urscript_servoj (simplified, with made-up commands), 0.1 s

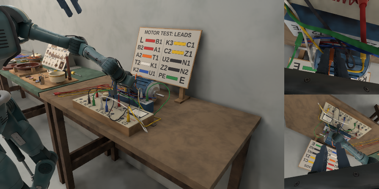R joints 124 58 -84 108 113 -87 -25, 426 -195 469, 35 34 -87, -93 19 -31, 20. L joints 70 6 -89 62 29 -89 104, 625 94 99, 53 46 -71, -66 75 -1, 11. Torso joints 453. Base. Camera 556 -858 456, 11 92 -37, 99 -11 0
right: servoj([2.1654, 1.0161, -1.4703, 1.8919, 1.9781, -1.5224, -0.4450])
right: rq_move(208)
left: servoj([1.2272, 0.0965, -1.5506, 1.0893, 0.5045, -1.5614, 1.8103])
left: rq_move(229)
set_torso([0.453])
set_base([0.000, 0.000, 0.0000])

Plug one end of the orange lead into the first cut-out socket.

left: rq_move(255)
set_base([0.000, 0.000, 0.0001])
